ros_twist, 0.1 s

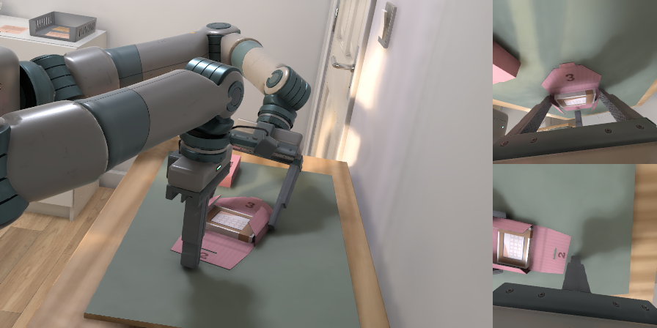R 521 113 24, 0 0 -100, 26 -97 0, 0. L 494 290 26, 13 -70 -70, 98 18 0, 117. Base. Camera 925 -502 486, -44 81 -38, 84 52 14

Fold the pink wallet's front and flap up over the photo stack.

right_twist: {linear: {x: -0.004, y: 0.017, z: -0.015}, angular: {x: 0.00, y: 0.00, z: 0.00}}
right_gripper: {position: 0.000}
left_twist: {linear: {x: 0.000, y: 0.000, z: 0.000}, angular: {x: 0.00, y: 0.00, z: 0.00}}
left_gripper: {position: 0.115}
cmd_vel: {linear: {x: 0.000, y: 0.000}, angular: {z: 0.00}}
